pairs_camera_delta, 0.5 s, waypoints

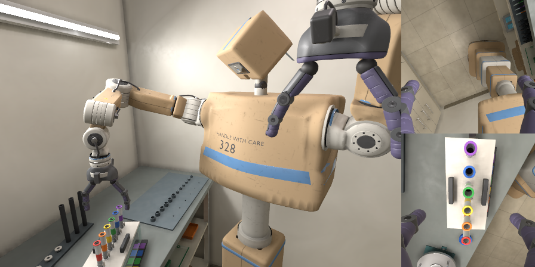R -304 237 684, 1 97 26, 100 -2 2, 112, tips 0 -64 146, 0 64 147. L 169 3 283, 2 97 25, -76 -15 64, 126, tips 0 75 146, 0 -74 147. Base. Camera 646, -1 -97 -25

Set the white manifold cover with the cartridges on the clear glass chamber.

done
